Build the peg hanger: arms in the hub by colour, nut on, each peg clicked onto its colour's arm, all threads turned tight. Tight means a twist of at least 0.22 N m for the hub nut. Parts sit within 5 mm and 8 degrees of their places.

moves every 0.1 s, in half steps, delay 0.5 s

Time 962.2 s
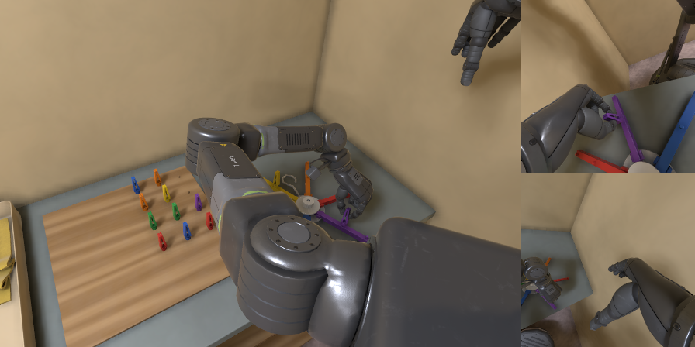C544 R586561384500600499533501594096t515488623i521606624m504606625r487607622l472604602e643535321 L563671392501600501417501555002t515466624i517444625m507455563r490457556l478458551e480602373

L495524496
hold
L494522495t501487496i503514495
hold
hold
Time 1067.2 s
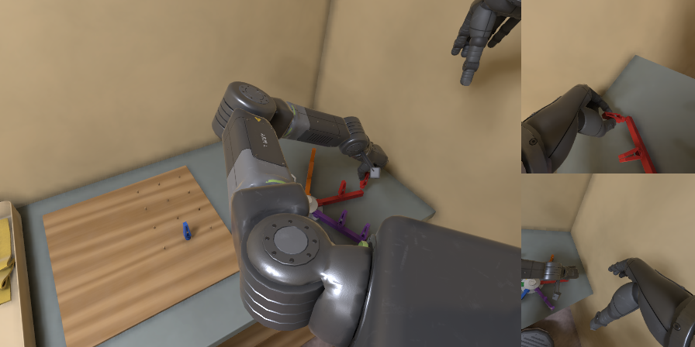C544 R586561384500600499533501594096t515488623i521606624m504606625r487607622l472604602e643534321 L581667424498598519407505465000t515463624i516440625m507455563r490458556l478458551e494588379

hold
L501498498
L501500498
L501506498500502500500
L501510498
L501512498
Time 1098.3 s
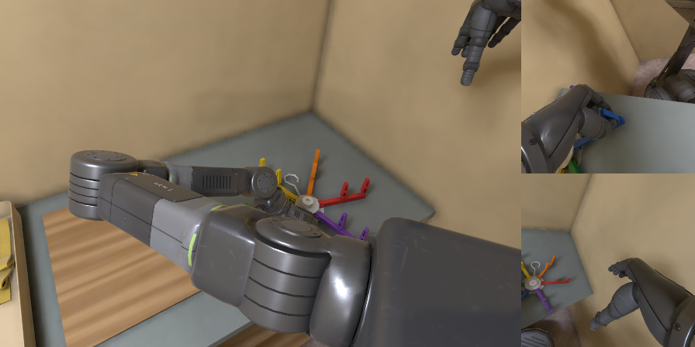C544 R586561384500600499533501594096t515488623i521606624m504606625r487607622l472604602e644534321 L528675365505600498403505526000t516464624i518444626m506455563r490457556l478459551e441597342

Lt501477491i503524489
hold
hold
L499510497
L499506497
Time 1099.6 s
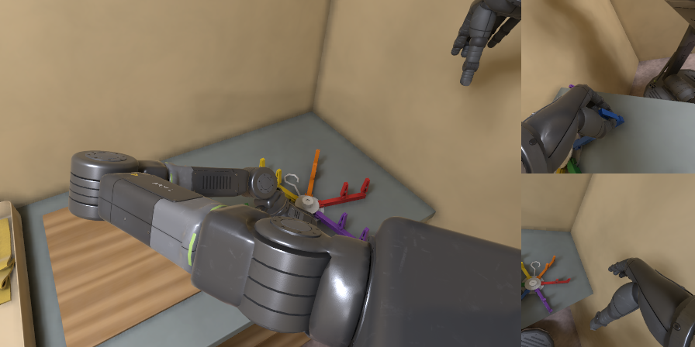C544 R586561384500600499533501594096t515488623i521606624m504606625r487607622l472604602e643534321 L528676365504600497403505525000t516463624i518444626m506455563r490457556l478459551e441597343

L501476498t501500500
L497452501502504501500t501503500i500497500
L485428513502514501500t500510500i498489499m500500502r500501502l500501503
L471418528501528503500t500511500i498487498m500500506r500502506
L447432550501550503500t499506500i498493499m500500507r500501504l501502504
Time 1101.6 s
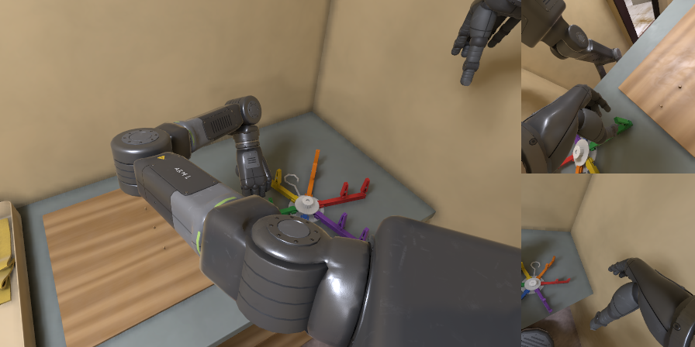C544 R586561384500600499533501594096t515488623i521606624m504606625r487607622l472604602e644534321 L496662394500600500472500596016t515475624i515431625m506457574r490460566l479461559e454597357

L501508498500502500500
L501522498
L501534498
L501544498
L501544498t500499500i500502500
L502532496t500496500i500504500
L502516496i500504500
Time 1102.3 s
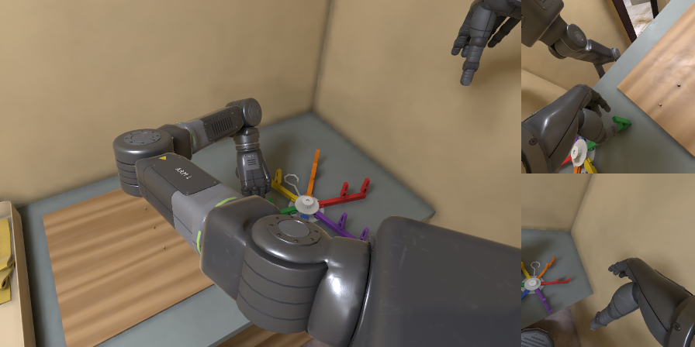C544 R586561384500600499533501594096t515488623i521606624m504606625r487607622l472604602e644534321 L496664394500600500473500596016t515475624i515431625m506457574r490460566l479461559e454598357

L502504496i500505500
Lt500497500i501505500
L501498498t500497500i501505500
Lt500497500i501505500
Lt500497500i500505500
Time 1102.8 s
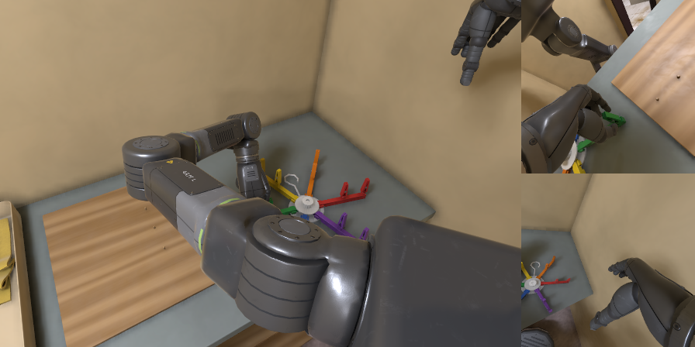C544 R586561384500600499533501594096t515488623i521606624m504606625r487607622l472604602e644534321 L496673395500600500473500596013t515473624i515433625m506457574r490460566l479461559e456602358

Lt500497500i500505500
Lt500497500i500503500
Lt500499501i500499500
Lt500497499i501505498
Lt500493498i501509497m500500497r500500497l500500498
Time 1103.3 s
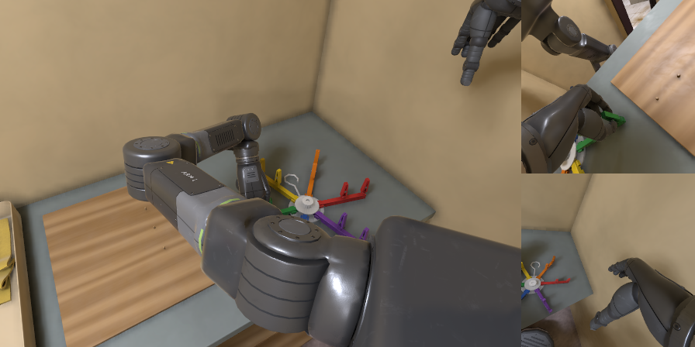C544 R586561384500600499533501594096t515488623i521606624m504606625r487607622l472604602e644534321 L496674395500600500473500596005t515469624i516441625m506457574r490460566l479461559e456602358

Lt501490496i502512496
Lm500500497r500500497l501500497
L500496500500502500500t501489497m500500497r500500497
L499496502500504500500t501489497m500500497l501499498
L498496504500506500500m500500497r500500497l500500498
Lt501491497i501508497e503494504
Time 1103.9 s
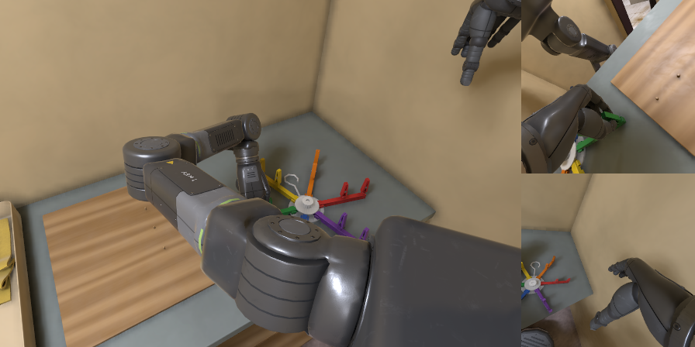C544 R586561384500600499533501594096t515488623i521606624m504606625r487607622l472604602e644534321 L496674395500600500473500596001t515467624i516444625m506457573r490460564l479460558e456602358

L500498500t500497499i500503499m500500501r500499500l500501500
Lt500501500i500499500r500500502l500500501
Lt500501500i500499500
Lt500502500i500498500
Lt500502500i500498500
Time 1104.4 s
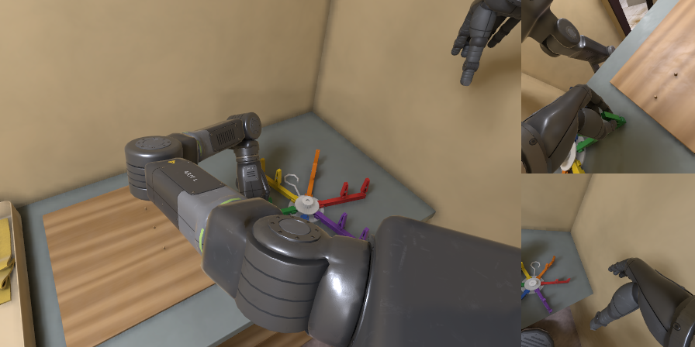C544 R586561384500600499533501594096t515488623i521606624m504606625r487607622l472604602e644534321 L496674395500600500476501597001t515466624i516444625m506456568r490460560l479460555e457602358

Lt500505500i499494500m500500501l501500501
Li499492500m500500502r500500502l500500502
Lt500502500m500500502
Lm500500502r500500502l500500502
Lm500500502r500500502
L502496496i500499500l500500501
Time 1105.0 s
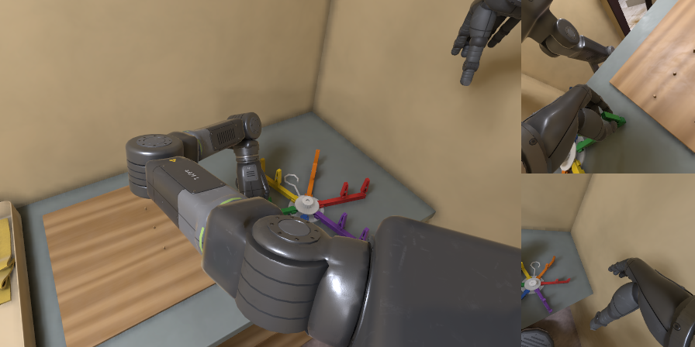C544 R586561384500600499533501594096t515488623i521606624m504606625r487607622l472604602e644534321 L496674396500600500476500597006t515470624i516442625m506456570r490460562l479460556e457602359

L502492496t500502500i500498500m500500502r500500502l500500501
L502474496502498501500i500498500
L505454494502496501500
L520434481500484500500
L539428461500470500500
L567440434500448500500
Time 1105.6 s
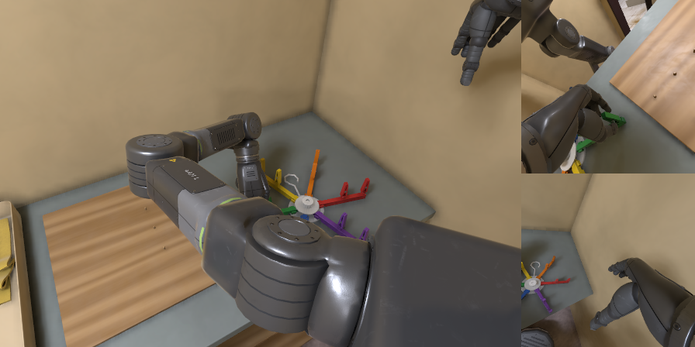C544 R586561384500600499533501594096t515488623i521606624m504606625r487607622l472604602e644534321 L496674395500600500476500597012t515472624i515434625m507456573r490460565l478460559e457602359

L589464410500428500500
L606486393498416499500e452478448
L610496390498412499500
L595498408499426497500
L571504430499444497500
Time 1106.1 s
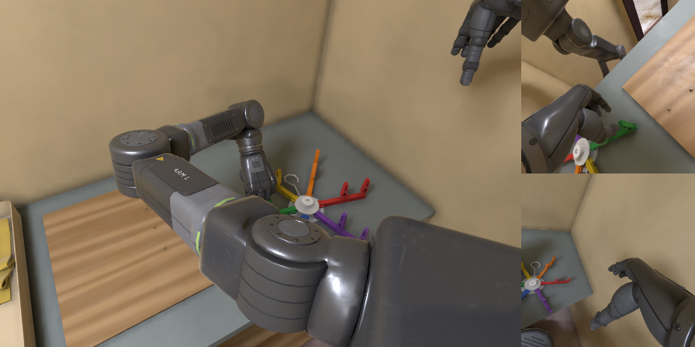C544 R586561384500600499533501594096t515488623i521606624m504606625r487607622l472604602e644534321 L500662391500600501463499593015t515474624i515432625m507456575r490460566l478460559e453598356

L542514458499466497500
L522522477501482498500
L508518493501494498500
hold
L503502499
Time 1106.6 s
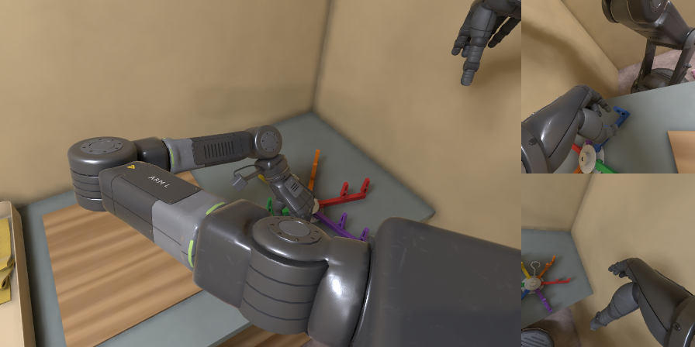C544 R586561384500600499533501594096t515488623i521606624m504606625r487607622l472604602e644534321 L523659368499600500415499553015t515474624i515432625m507456575r490460566l478460559e442593345

hold
hold
L501498498
hold
L500500500
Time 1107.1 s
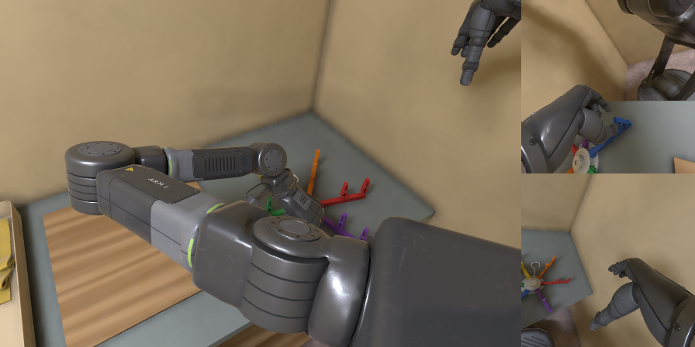C544 R586561384500600499533501594096t515488623i521606624m504606625r487607622l472604602e644534321 L527662364500600500409500542015t515474624i515432625m507456575r490460566l478460559e441594343

L500504500
L500512500500498500500
L501528498
L501540498
L501544498
L501538498t500495500i500504500
L501524498
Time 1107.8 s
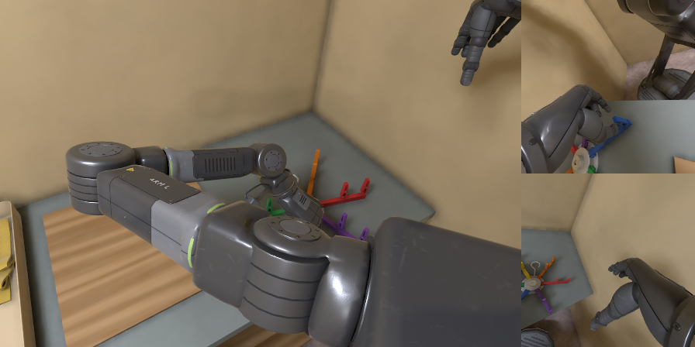C544 R586561384500600499533501594096t515488623i521606624m504606625r487607622l472604602e644534321 L527663365500600500409500542015t515474624i515432625m507456575r490460566l478460559e442594344

L501512498i500504500
Lt500496500i500505500
hold
Lt500497500i500505500
Lt500496500i501505500
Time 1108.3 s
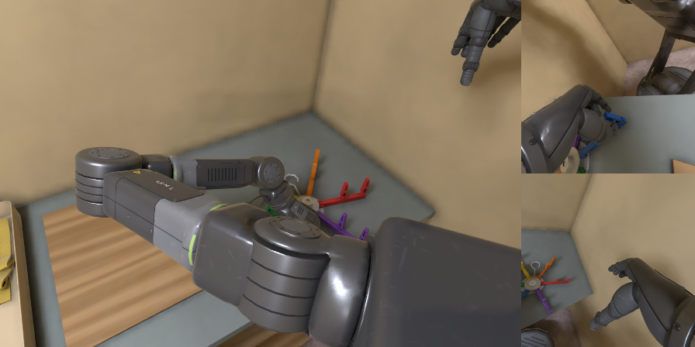C544 R586561384500600499533501594096t515488623i521606624m504606625r487607622l472604602e644534321 L527673365500600500409500541012t515472624i515434625m507456575r490460566l478460559e443597345

Li501505500
Lt500498500i500501500
Lt500497499i500505498m500500499r500500499
Lt500492498i501509497m500500497r500500497l501500498
Lt501489496i502512495
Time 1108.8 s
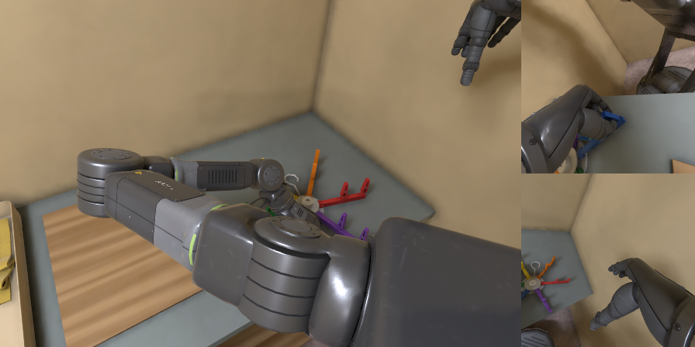C544 R586561384500600499533501594096t515488623i521606624m504606625r487607622l472604602e644534321 L527674365500600500409500541004t515467624i516440626m507456575r490460566l478460559e443598345

Li502510496m500500497r500500497l501500497
L504498497t501488496i502511496m500500497r500500497
L506498496500496500500m500500497r500500497l500500498
L511498496500494500500m500500497r500500497l500500498
L509498495500494500500
L506498496t501491497i501509497m500500498r500500498l500500498
Lt500497499i500503499m499500500r500499500l501500500
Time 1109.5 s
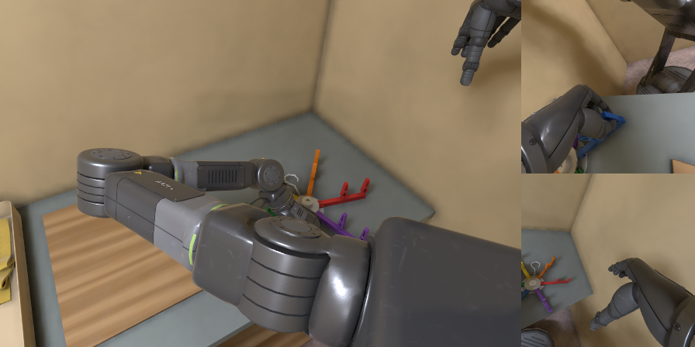C544 R586561384500600499533501594096t515488623i521606624m504606625r487607622l472604602e644534321 L527674365500600500409500541001t515465624i516443625m507456571r490460563l479460557e443598345

Lt500501500i500499500m500500501r500500501l500500501
Lt500501500i500499500
Lt500502500i500498500
Lt500502500i500498500
Lt500505500i499494500m500500501r500500501l500500501
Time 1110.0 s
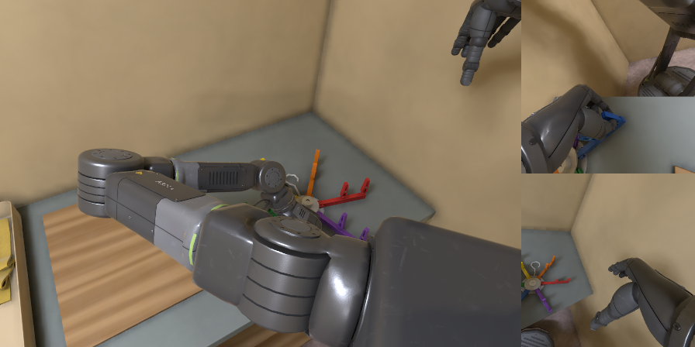C544 R586561384500600499533501594096t515488623i521606624m504606625r487607622l472604602e644534321 L528674364500600500408500538002t515466624i516442625m506456568r491460560l479460554e443598345

Li499493500m500500502r500500502l500500502
Lm500501503r499499504l501501503
Lm500501504
Lt500501500r500500502l500500502
Lr500500502
L503492499t500502500i500498500l500500501
L503474499500498500500m499500501
L500454504
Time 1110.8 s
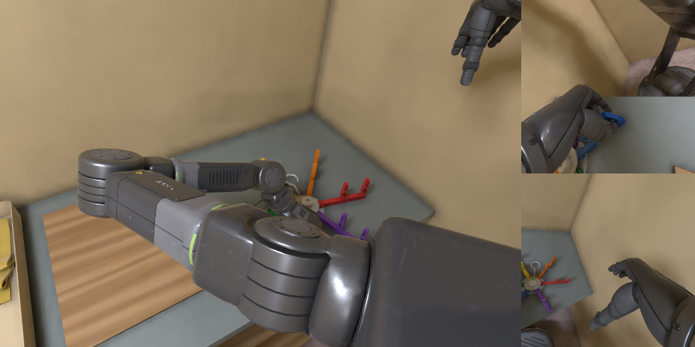C544 R586561384500600499533501594096t515488623i521606624m504606625r487607622l472604602e644534321 L528674364500600500408500538011t515472624i515434625m507456571r490460564l479461557e443598345

L493436523502490501500
L486428549500480500500
L475442585500466500500
L465466621500454500500
L459488647499444502500e510496516
L456496658500438500500
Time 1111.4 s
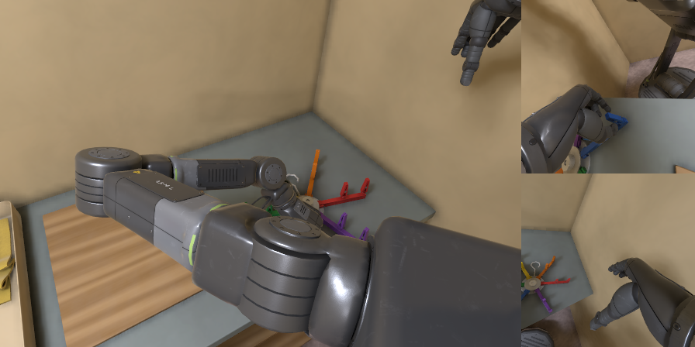C544 R586561384500600499533501594096t515488623i521606624m504606625r487607622l472604602e644534321 L529670365500600500407500538014t515474624i515432625m506457574r490460566l479461559e443597344

L454498662500436500500
L454498662502436501500
L456498658502438501500
L457496650502442501500e544510547
L463498629502450501500
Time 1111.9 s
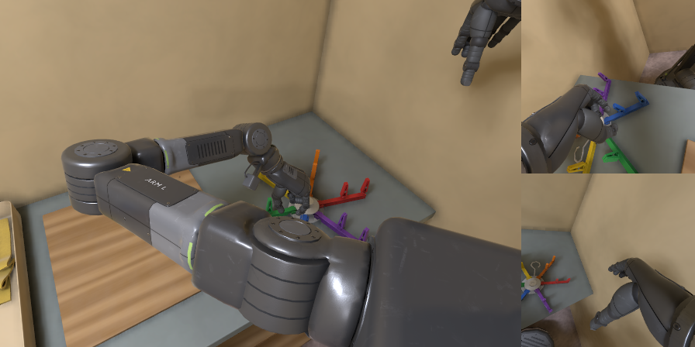C544 R586561384500600499533501594096t515488623i521606624m504606625r487607622l472604602e644534321 L522659387500600500400500509014t515474624i515432625m506457574r490460566l479461559e442593344

L472502600504462502500
L485512559504476502500
L493520530501488503500
L499520506501496503500
L500510500502498501500
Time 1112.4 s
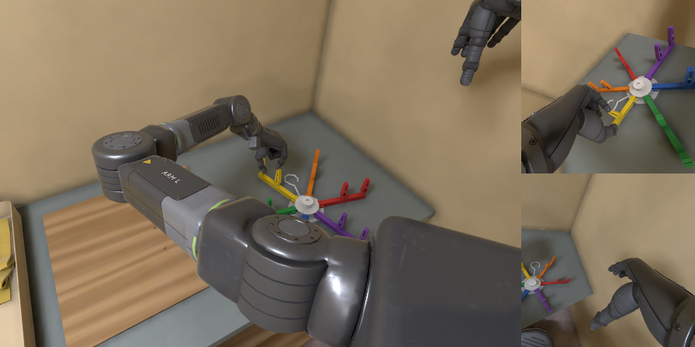C544 R586561384500600499533501594096t515488623i521606624m504606625r487607622l472604602e644534321 L511659426501600499409500459014t515474624i515432625m506457574r490460566l479461559e450596353

hold
hold
L502498496
hold
hold
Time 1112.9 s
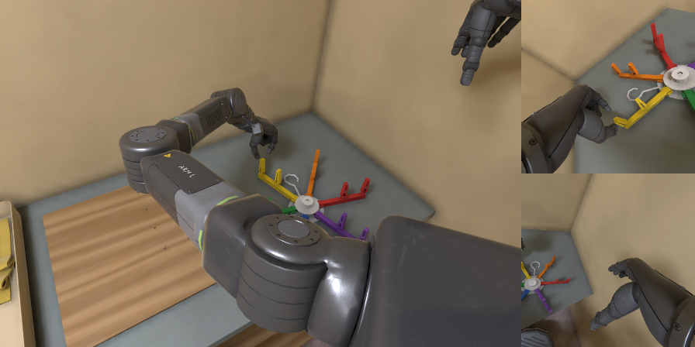C544 R586561384500600499533501594096t515488623i521606624m504606625r487607622l472604602e644534321 L507662441500600499419500442014t515474624i515432625m506457574r490460566l479461559e456598359

hold
hold
L500496496
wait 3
L504502497500498500500
L503508499500496500500
L504522497500496500500
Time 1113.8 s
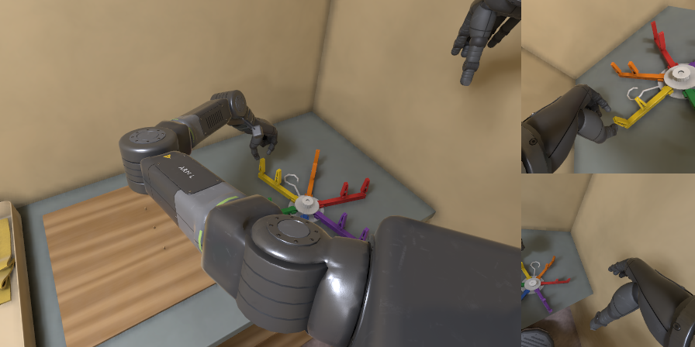C544 R586561384500600499533501594096t515488623i521606624m504606625r487607622l472604602e644534321 L507663441500600500419500442014t515474624i515432625m506457574r490460566l479461559e456598359

L501534498
L502542496500498500500
L501542498t500498500i500502500
L501530498t500496500i500504500
L501518498t500496500i500504500
Lt500496500i500505500
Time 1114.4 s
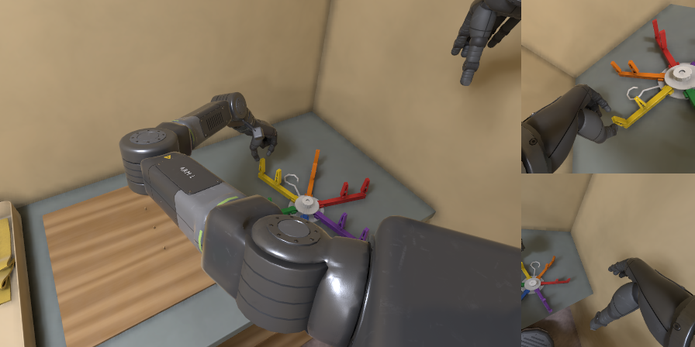C544 R586561384500600499533501594096t515488623i521606624m504606625r487607622l472604602e644534321 L507665441500600500420500440014t515474624i515432625m506457574r490460566l479461559e456599359

Lt500497500i500505500
Lt500497500i500505500
Lt500497500i500505500
Lt500497500i501505500
Lt500496500i501505500
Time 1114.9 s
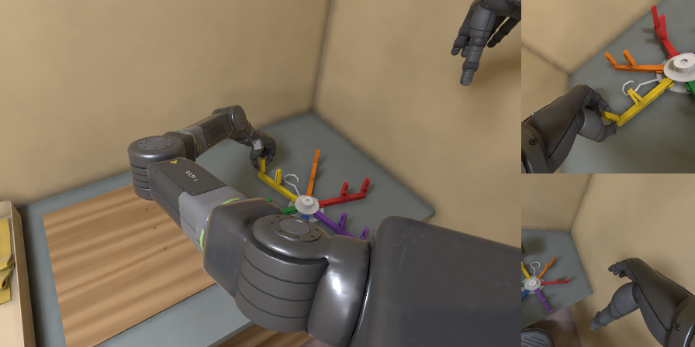C544 R586561384500600499533501594096t515488623i521606624m504606625r487607622l472604602e644534321 L506674441500600500421500439010t515471624i515435625m506457574r490460566l479461559e458603359

Lt500499499i500502499
Lt500495498i500506497m500500499r500500499l500500499
Lt501491497i502510496m501500497r500500497l501500497
Lt501489497i502510497
Lt501489497m500500497r500500497
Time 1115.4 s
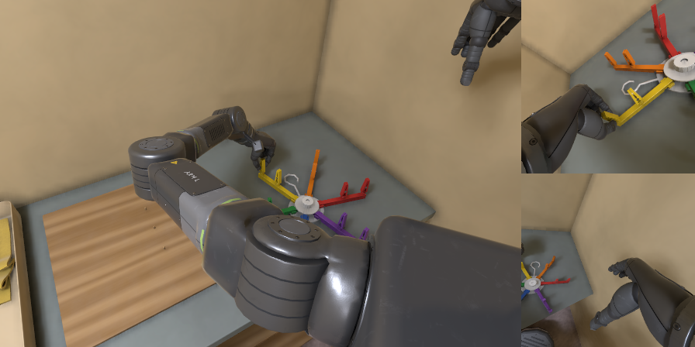C544 R586561384500600499533501594096t515488623i521606624m504606625r487607622l472604602e644534321 L507674441500600500421500439003t515467624i516441626m506457574r490460566l479461559e458603359

L500496496500498500500m500500497r500500497l501500498
L499496493500496500500i501510496m500500497l501500498
Lm500500497r500500497l500500498
L499498493m500500497r500500497l500500498
Lt501495499i501505499m500500499r500500499l500500499
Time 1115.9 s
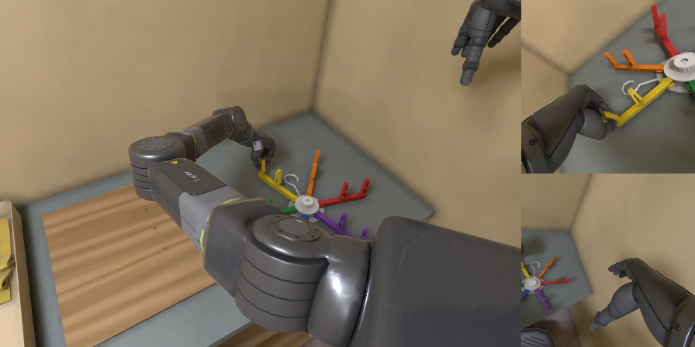C544 R586561384500600499533501594096t515488623i521606624m504606625r487607622l472604602e644534321 L507674441500600500421500439001t515466624i517444625m507457572r490460563l479461557e458603359

Lt501500500i500500501m500500502r500500502l500500501
Lt500501500i500499500m500500502r500500502
Lt500502500i500499500
Li500498499
Lt500502500i500497500
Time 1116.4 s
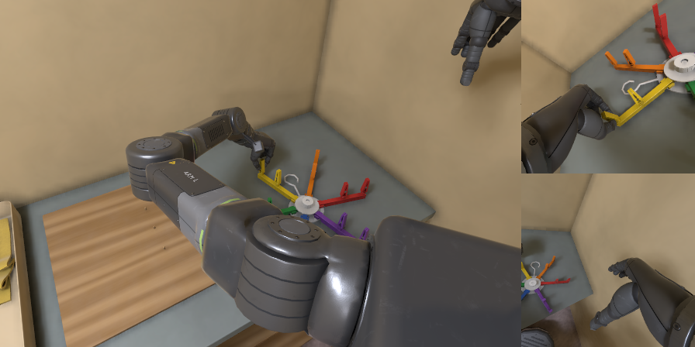C544 R586561384500600499533501594096t515488623i521606624m504606625r487607622l472604602e644534321 L506674440501600500422500438001t515466624i516444625m507456567r490460559l479461554e457603359

L501496498t500506500i499492500m500500502r500500502l501500502
Lt500505500r500499503l500500502
Lt500503500m500500502r500499504
Lm500500502r500500502l500500502
Lm500500502r500500502
Lm500500502l500500502
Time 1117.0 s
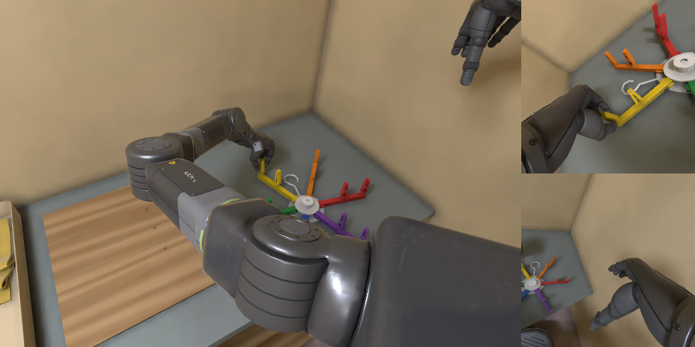C544 R586561384500600499533501594096t515488623i521606624m504606625r487607622l472604602e644534321 L506674440501600500422500438005t515469624i516441625m507456569r490461561l479461555e457603359

hold
hold
L502486496
L502468496
L503440488502498501500e478468490
L509408471e465452481
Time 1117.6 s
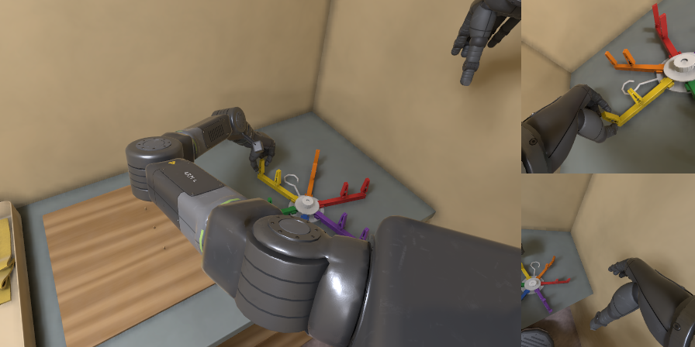C544 R586561384500600499533501594096t515488623i521606624m504606625r487607622l472604602e644534321 L506674440501600500422500438013t515473624i515434626m507457573r491460566l478461559e457603359

L517384450t500505500i500494500
L523374438t500511500i500489500
L520386443t500515500i500484500
L513410464t500517500i500483500
L505442485t500514500i500487500
L504470495
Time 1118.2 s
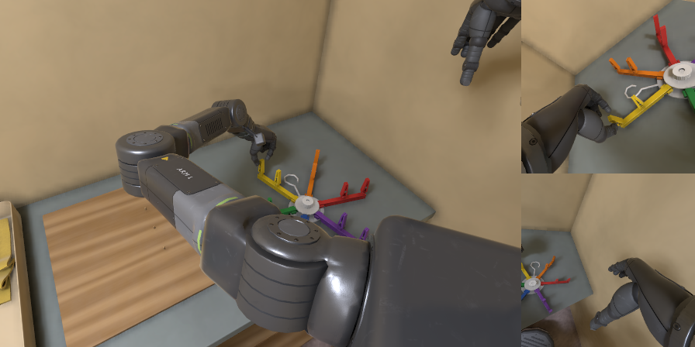C544 R586561384500600499533501594096t515488623i521606624m504606625r487607622l472604602e644534321 L507664438500600500422500437013t515473624i515434626m507457574r491460566l478461559e453598357

hold
hold
L502496496
hold
hold
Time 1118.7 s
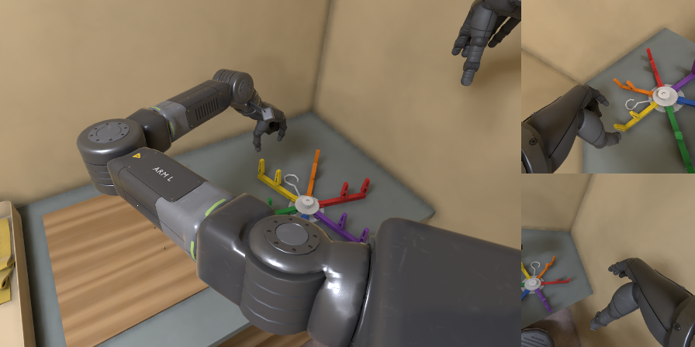C544 R586561384500600499533501594096t515488623i521606624m504606625r487607622l472604602e644534321 L510641428500600501422501437043t515493624i515413626m507456574r491460566l478461559e446589351

L502498492500504500500t500497500i500501500
L505498480500510500500t500491500i500506500
L514498451500522500500t500488500i500510500
L525498419500536500500t500488500i500510500
L535496379500554500500t500489500i500510500
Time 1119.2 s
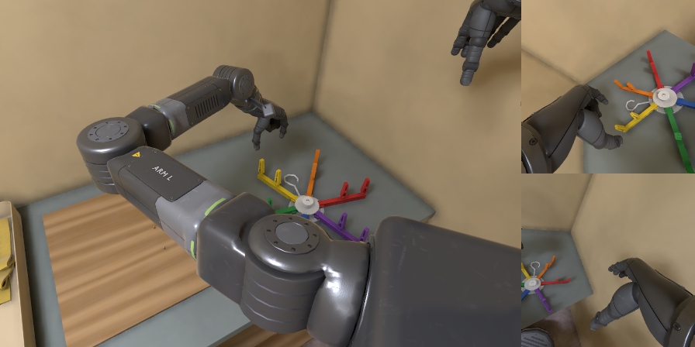C544 R586561384500600499533501594096t515488623i521606624m504606625r487607622l472604602e644534321 L510640428500600500422500437048t515497624i515411626m507456574r491460566l478461559e446589351

L544496352500568500500t500491500i500512500
L548498334500576500500t500492500i500506500
L549504331500578500500t500498500i500506499
L549520337497576501500t500497500
L545538349497572501500t500499499i500506499e498500499
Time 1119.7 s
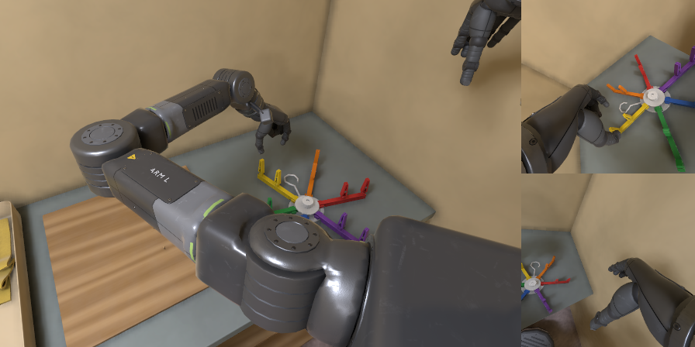C544 R586561384500600499533501594096t515488623i521606624m504606625r487607622l472604602e644534321 L512640420500600500415500448033t515486624i515420626m507456574r491460566l478461559e444589348

L536562378498558499500t500499500i500501500
L527578411498542499500t500498500i500501500
L516586448498524499500t500493499i500505499m500500499r499500498l501500499
L509576476t500499500i500501500m500500501r499500500l501500500
L503554493500502500500i500498500l500500501
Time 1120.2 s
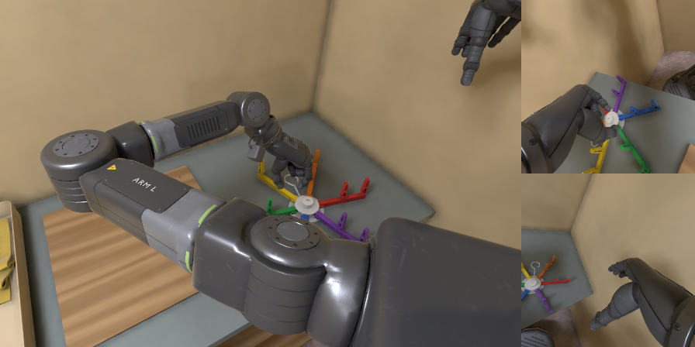C544 R586561384500600499533501594096t515488623i521606624m504606625r487607622l472604602e644534321 L523641383500600501400500505018t515476624i515431625m507456574r491460566l478461559e439588340

L502532496r500500501l500500501
L501512498
L503502499t500501500
hold
hold
